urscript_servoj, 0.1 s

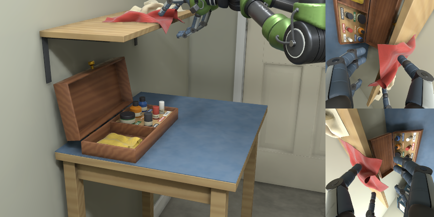R joints -17 -28 135 -43 -25 -129, 478 -147 376, 74 12 -66, -68 14 -72, 73, tips 0 -51 146, 12 39 146, -12 39 146. L joints -51 -11 122 -72 -56 -108, 483 -23 376, 74 -9 -66, 67 14 73, 73, tips 0 51 146, 12 -39 146, -12 -39 147. Torso joints 839. Base. Camera 92 1270 559, 30 -90 -33, -95 -31 0
servoj([-0.2958, -0.4972, 2.3522, -0.7454, -0.4354, -2.2472]) # right
rq_move(108) # right
set_thumb([0.000, -0.051, 0.146]) # right
set_index([0.012, 0.039, 0.146]) # right
set_middle([-0.012, 0.039, 0.146]) # right
servoj([-0.8929, -0.1883, 2.1238, -1.2636, -0.9804, -1.8789]) # left
rq_move(108) # left
set_thumb([0.000, 0.051, 0.146]) # left
set_index([0.012, -0.039, 0.146]) # left
set_middle([-0.012, -0.039, 0.147]) # left
set_torso([0.839])
set_base([0.000, 0.000, 0.0000])

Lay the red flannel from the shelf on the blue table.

servoj([-0.2882, -0.4876, 2.3537, -0.7173, -0.4386, -2.2758]) # right
rq_move(116) # right
set_thumb([0.000, -0.052, 0.146]) # right
set_index([0.012, 0.034, 0.146]) # right
set_middle([-0.012, 0.034, 0.146]) # right
servoj([-0.8857, -0.1825, 2.1258, -1.2550, -0.9763, -1.8903]) # left
rq_move(116) # left
set_index([0.012, -0.034, 0.146]) # left
set_middle([-0.012, -0.034, 0.147]) # left
